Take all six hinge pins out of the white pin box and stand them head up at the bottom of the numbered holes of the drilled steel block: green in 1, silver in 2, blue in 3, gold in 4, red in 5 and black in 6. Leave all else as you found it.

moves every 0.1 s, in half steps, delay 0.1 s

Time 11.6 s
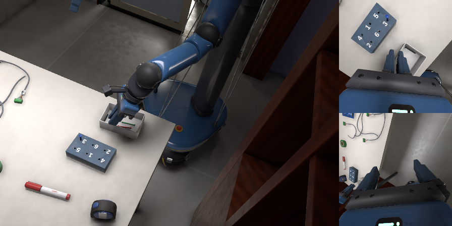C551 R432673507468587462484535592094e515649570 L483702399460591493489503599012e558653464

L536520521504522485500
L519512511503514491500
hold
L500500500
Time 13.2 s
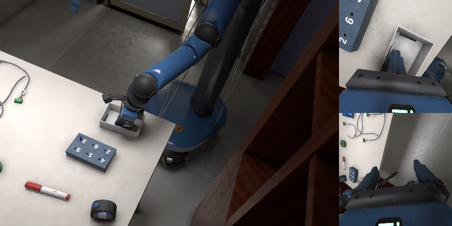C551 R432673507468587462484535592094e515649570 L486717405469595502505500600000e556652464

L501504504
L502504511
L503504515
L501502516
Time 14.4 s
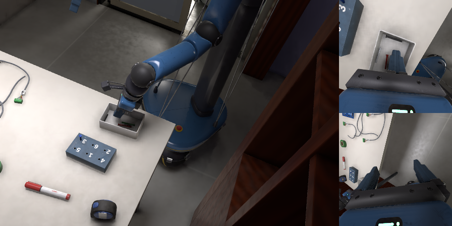C551 R432673507468587462484535592094e515649570 L484713413469595503512500599000e558654468

hold
hold
L499500496500500500512
L499502491
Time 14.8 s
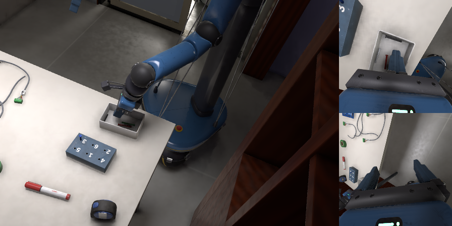C551 R432673507468587462484535592094e515649570 L484714413469595503512500599000e558654468

L499502491
L498502489
L497504485
L499506481
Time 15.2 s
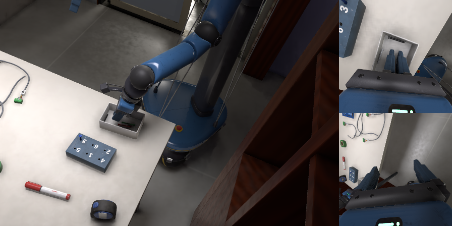C551 R432673507468587462484535592094e515649570 L483714411469595503512500599012e557653467

L499512484
L498518487500498500500
L500518493
L502514499
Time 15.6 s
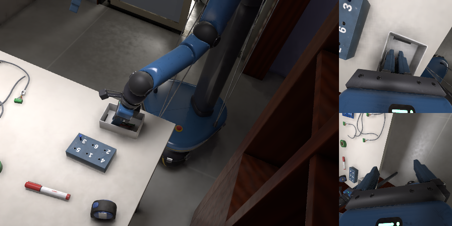C551 R432673507468587462484535592094e515649570 L483718408470595503511500599012e555652464

L500506500
hold
hold
hold
L500500500500500500497
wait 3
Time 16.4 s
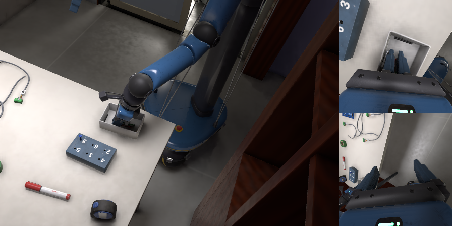C551 R432673507468587462484535592094e515649570 L483719407470595503511500599012e555652464

L501500502500500500497
L501500502500500500497
hold
hold
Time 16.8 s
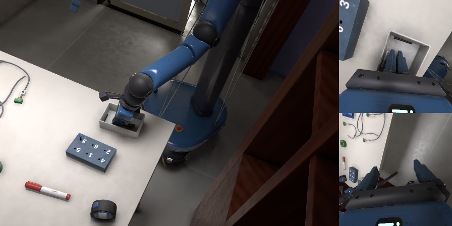C551 R432673507468587462484535592094e515649570 L483719408470595503511500599008e555652464

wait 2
L500472500
L498444497502502503500
L484424487503504515500
L468414474505508528500
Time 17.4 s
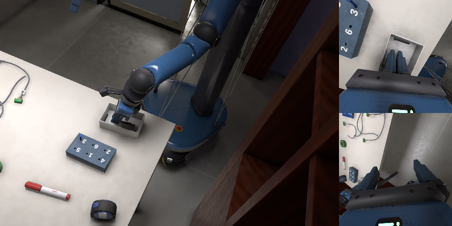C551 R432673507468587462484535592094e515649570 L482711407467594505512499599008e555652464

L448424455507510546500
L431442440509506559500
L423458432506496566500
L419468427501484567500
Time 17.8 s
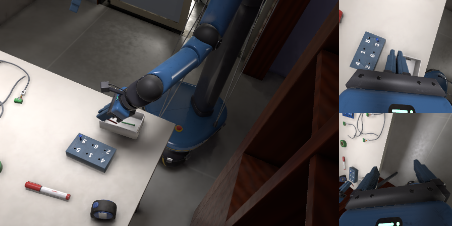C551 R432673507468587462484535592094e515649570 L470696396435575511517500599008e554649457

L418478425499468559500
L418488425499454552500
L423506429500446539500
L437524439501446523500
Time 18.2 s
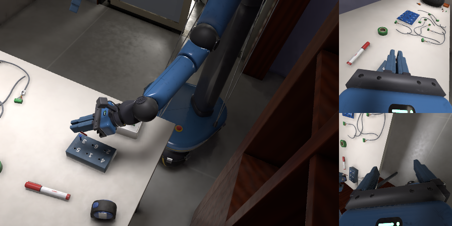C551 R432673507468587462484535592094e515649570 L453691382411544494495503600008e550645449

L467540462501462512500
L494546485501478504500
L504530495
hold
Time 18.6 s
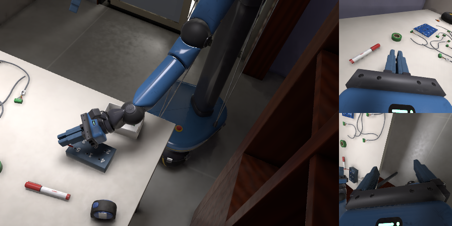C551 R432674507468587462484535592094e515649570 L445699373411534468466500594008e541639444

L501502502
L499502503501500497500
hold
hold
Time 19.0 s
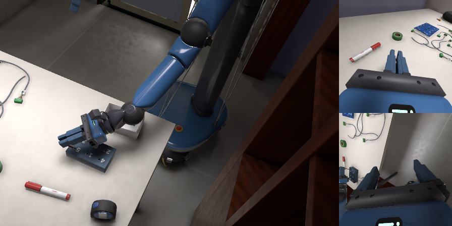C551 R432673507468587462484535592094e515649570 L445700373412535468466500594008e540638444

L504504502
L507508503
L507508503
L504506502
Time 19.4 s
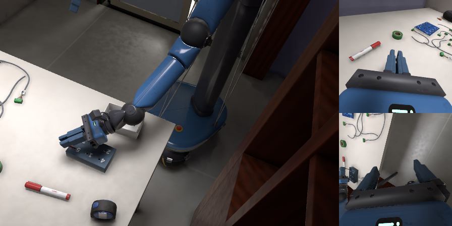C551 R432673507468587462484535592094e515649570 L446701373412535468466500594008e541638444

L504502502502500496500
L504500502505500489500
L505498504506500484500
L506498506507500478500
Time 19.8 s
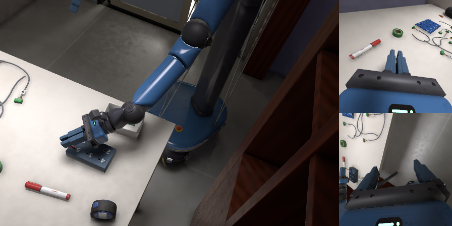C551 R432673507468587462484535592094e515649570 L446701373414540469466500594008e542639445

L508498504509500474500
L510498500511500473500
L510500500511500473500
L511502502510500472500
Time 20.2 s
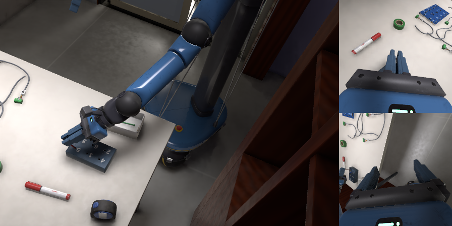C551 R432673507468587462484535592094e515649570 L448701374423558473466500594008e542641447

L511504502511500471500
L511504505511498471500
L511506505510500472500
L509508503510500472500
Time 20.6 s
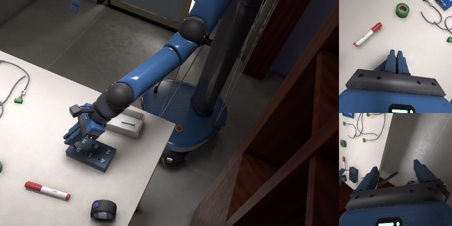C551 R432673507468587462484535592094e515649570 L450701375439576478465500594008e539638446

L508508502509500477500
L504506502
hold
hold
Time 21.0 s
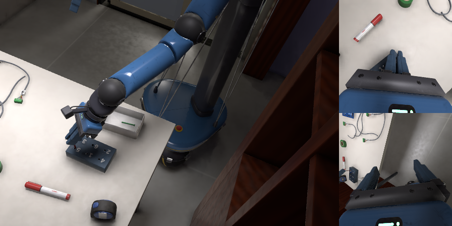C551 R432673507468587462484535592094e515649570 L451701375449584481465500594008e535634443

L500500500
L500494500
L496494498
L493496497
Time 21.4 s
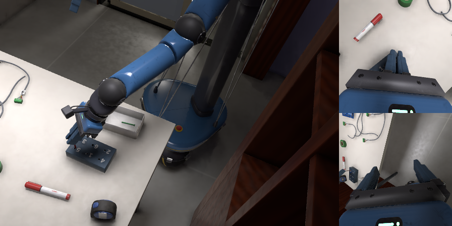C551 R432674507468587462484535592094e515649570 L452701375449584481465500594008e535634443

L496498501
L498500501
L500504500
L500506500
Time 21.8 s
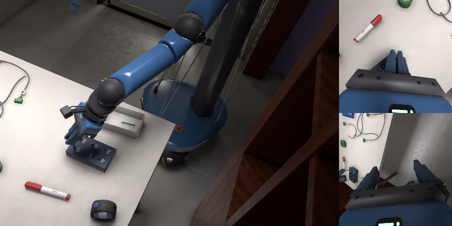C551 R432673507468587462484535592094e515649570 L451701375449584481465500594008e534633442

L503504501
hold
L503498501
hold
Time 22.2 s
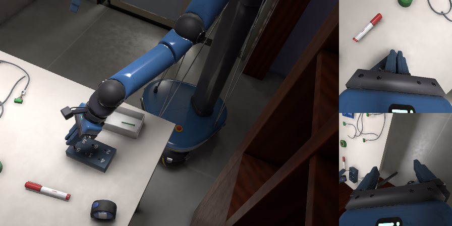C551 R432673507468587462484535592094e515649570 L451702375449584481466500594008e535634442

hold
hold
L501508502
L501518502
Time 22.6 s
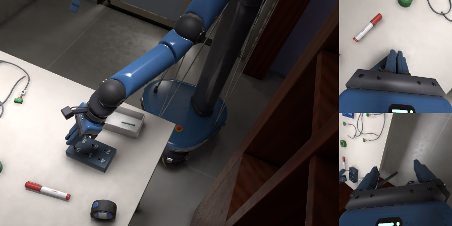C551 R432673507468587462484535592094e515649570 L451702375449584481465500594008e535634443

L500518500
L500516500
L500514500
L500518500
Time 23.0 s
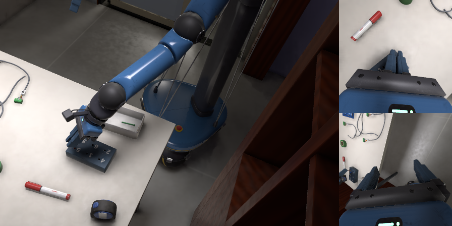C551 R432673507468587462484535592094e515649570 L452705375449584481466500594008e534633442

L499510498
hold
L500502500
hold
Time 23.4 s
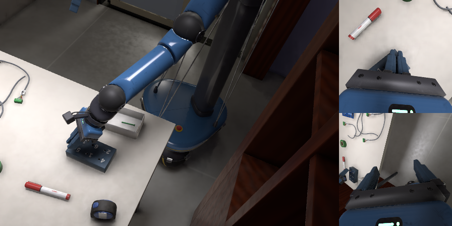C551 R432674507468587462484535592094e515649570 L452707375449584482466500594008e533632441

hold
L500502500
L500504500
hold
hold
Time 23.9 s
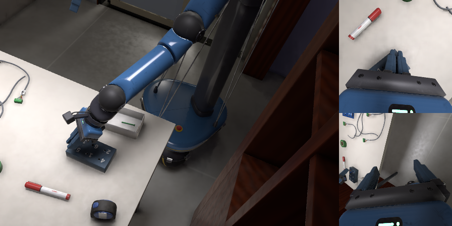C551 R432673507468587462484535592094e515649570 L452707375449584481466500594008e533632441

hold
L500504500500500500504
hold
hold
hold
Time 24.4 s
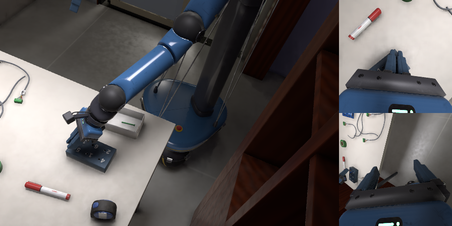C551 R432673507468587462484535592094e515649570 L452707375448584481466500594008e533632441

hold
L500498500
hold
hold
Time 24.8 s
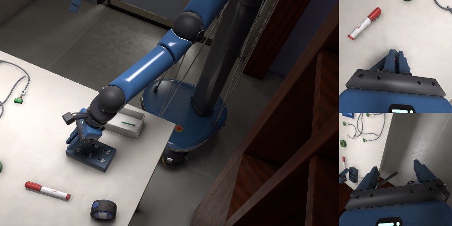C551 R432674507468587462484535592094e515649570 L451708375449584481466500594012e533631441

hold
L505474504499502498500
L515448512498506497500
L544456533496514493500
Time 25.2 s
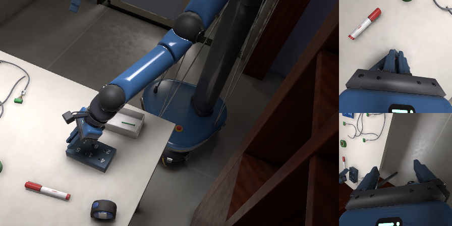C551 R432674507468587462484535592094e515649570 L452706375449584481466500594012e534633442

L569478552493524490500
L585494566491532487500
L596502570489538483500
L596514570489542481500
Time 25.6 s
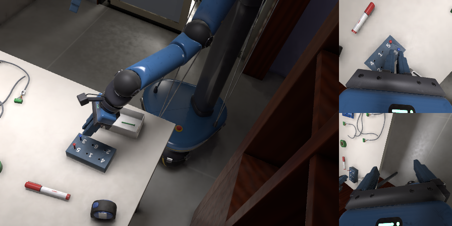C551 R432673507468587462484535592094e515649570 L465699385452587485483508598012e547646454

L588520566489544481500
L572524553491542480500
L552528537492538481500
L528522520495526489500
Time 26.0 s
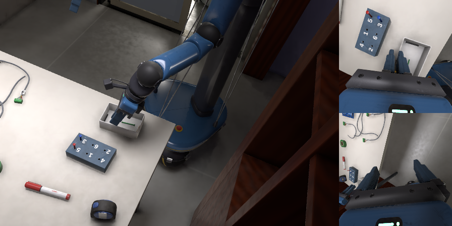C551 R432673507468587462484535592094e515649570 L484703399461592491516516597012e558653466

L509510506498512494500
L501502502501502497500
hold
L501498502500500500488
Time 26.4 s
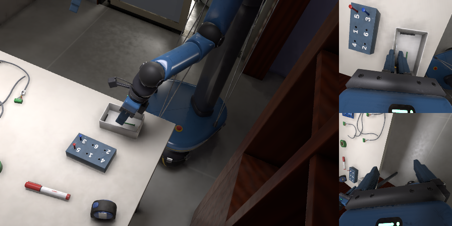C551 R432673507468587462484535592094e515649570 L488705402466594493528517594012e560654467

L498500501
L497504502
L495504503
L495504503
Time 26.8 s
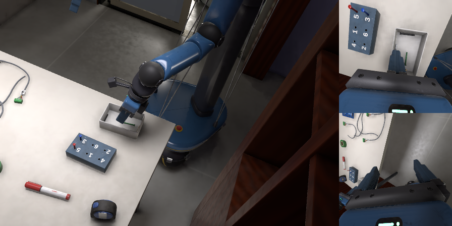C551 R432673507468587462484535592094e515649570 L487706402466594493528517594000e559654467

L493506504
L492506506
L487510509
L482516510
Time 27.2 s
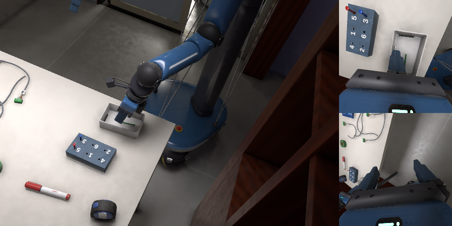C551 R432673507468587462484535592094e515649570 L486707403466594493528517594000e559654467

L483526507
L488536501
L493538497
L497530495
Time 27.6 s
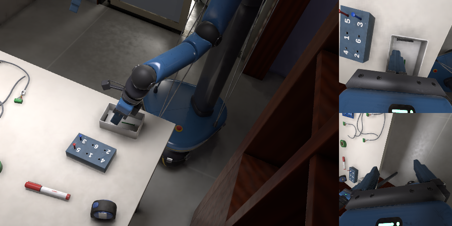C551 R432673507468587462484535592094e515649570 L482713404466594493528517594000e557653467

L499520498
L500510500
L501504502
L502504506
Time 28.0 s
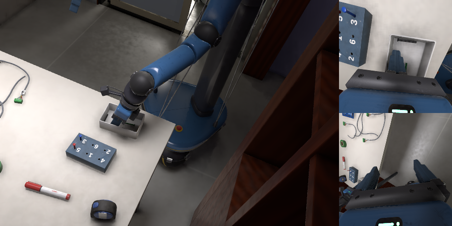C551 R432673507468587462484535592094e515649570 L482718404466594493528518594000e556653466

L504504509
L505506511
L504500509
L502492506
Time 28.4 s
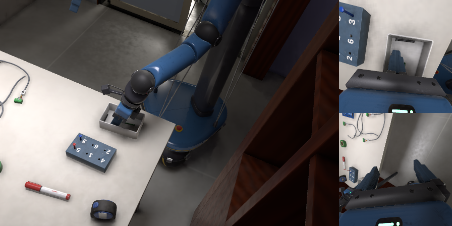C551 R432673507468587462484535592094e515649570 L482718405465594493528518594000e557653467

L498488494
L495492486
L497500488
L499504496
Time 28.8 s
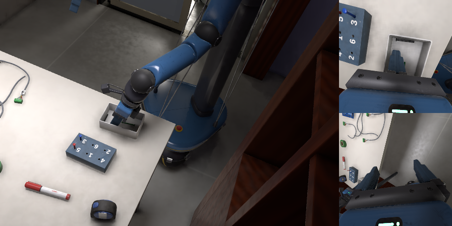C551 R432673507468587462484535592094e515649570 L482717404466594493528517594000e557653466

L500506500
L500508500
L502506503
L504506509
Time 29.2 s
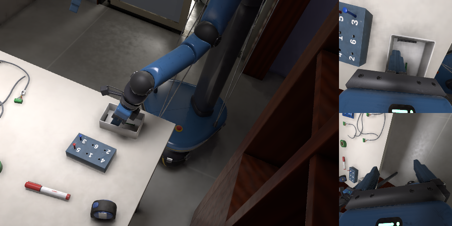C551 R432673507468587462484535592094e515649570 L482718404466594493528518594000e556653466

L505506511
L505506514
L507506517
L508506519
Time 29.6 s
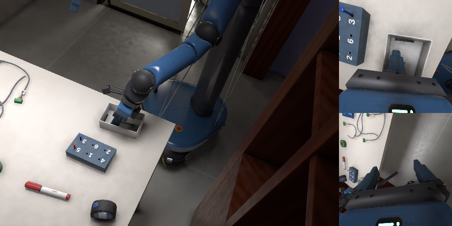C551 R432673507468587462484535592094e515649570 L483718406465594493528518594000e558653467

L506500515
L503490508
L498480508506508498500
L497478517511518495500
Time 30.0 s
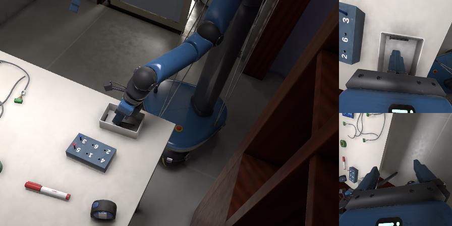C551 R432673507468587462484535592094e515649570 L484718409466594493528518594000e559654470

L496482519514522495500
L498490518512520497500
L500494510508512497500
L501498504
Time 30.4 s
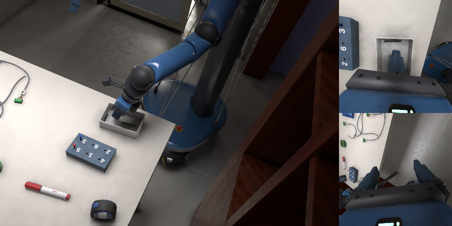C551 R432673507468587462484535592094e515649570 L483713412468595506542509590000e557653467

L500498500500502500500
hold
L500500500500500500512
L499502498
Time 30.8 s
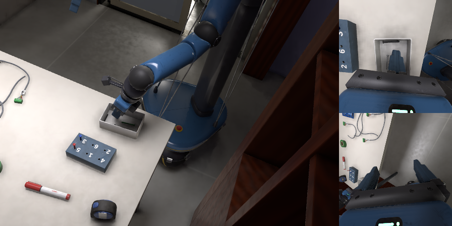C551 R432673507468587462484535592094e515649570 L483713413469595508545507589000e556653466

L497502495500498500500
L496502493500496500500
L496502491500496500500
L495504489500496500500
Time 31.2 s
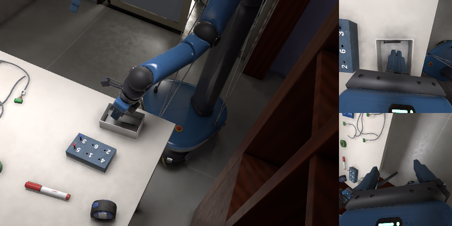C551 R432673507468587462484535592094e515649570 L482714412469595507543507590011e555652465

L494504487500496500500
L493510486500496500500
L493518486500496500500
L496518491
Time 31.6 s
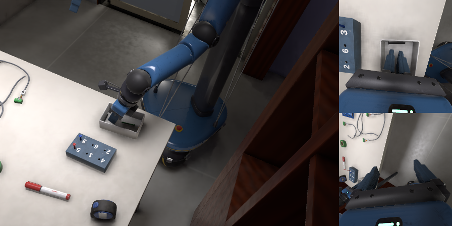C551 R432673507468587462484535592094e515649570 L481715409469595507541507591012e554651463

L498514497
L499508498
hold
hold
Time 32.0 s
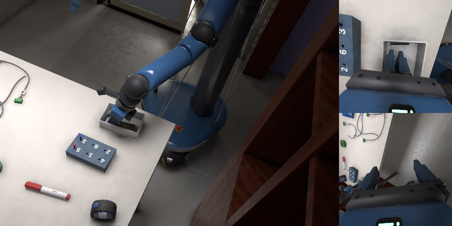C551 R432673507468587462484535592094e515649570 L480719408469595506540507592012e552650461

L501500502
hold
hold
hold
L501500502500498500497
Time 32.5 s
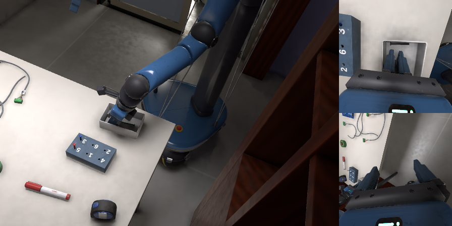C551 R432673507468587462484535592094e515649570 L480719408469595506540507592012e552650461

hold
hold
hold
L500498500500500500497
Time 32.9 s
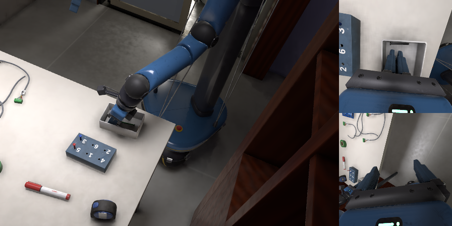C551 R432673507468587462484535592094e515649570 L480719408469595506539507592009e553651462

hold
L500500500
L500500500
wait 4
L500498500
hold
hold
L502474503
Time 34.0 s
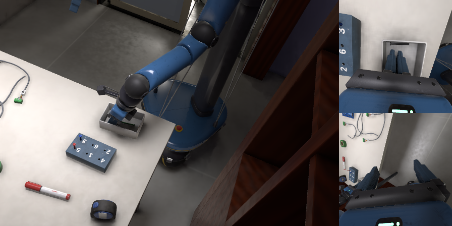C551 R432673507468587462484535592094e515649570 L480719408469595506539507592008e553651462

L501448504501500504500
L495428489502496518500
L487420470506488534500
L480428449506480549500
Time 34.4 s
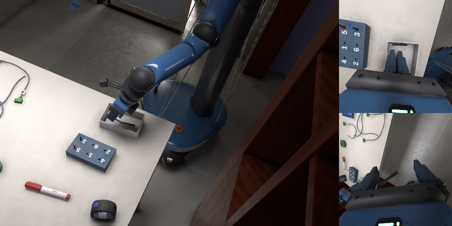C551 R432674507468587462484535592094e515649570 L480709407463593506537508592008e555652463

L474442433506472556500
L471456425508464558500
L473468424506458556500
L475480423506452552500
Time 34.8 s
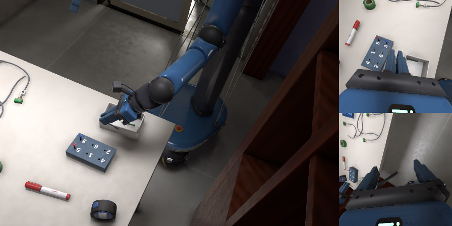C551 R432673507468587462484535592094e515649570 L473694391426567497508513599008e559652461

L477490424506448549500
L481504429507446543500
L489520440508450533500
L501534463505466521500
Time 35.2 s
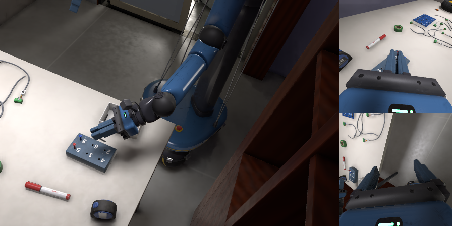C551 R432673507468587462484535592094e515649570 L468693375414540468467503594008e560652460

L509540484501482509500
L505526497501492502500
L501508502
hold
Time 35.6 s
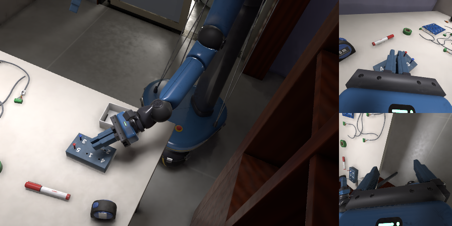C551 R432673507468587462484535592094e515649570 L469699372416535458455499589008e559652460

hold
L503506501
L507512503
L507510503
